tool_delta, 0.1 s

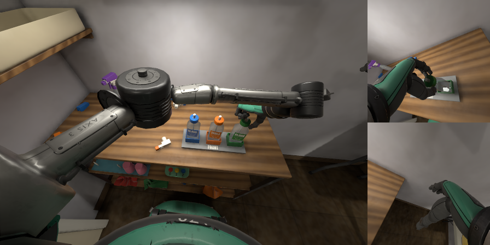R 542 195 306, 0 100 0, 28 0 96, 96, tips 15 -12 123, 21 106 124, 4 106 125, -13 107 122, -28 104 102. L 239 371 301, 1 100 1, 31 0 -95, 38, tips 15 -20 124, 24 -73 126, 6 -74 125, -10 -40 66, -21 -39 59. Base. Camera 545, -1 78 62, 100 1 0

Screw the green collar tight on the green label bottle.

R500500499t500500500 L498500500500499491491t500496500i500507500m500505500r500500500l500500500 B500500500
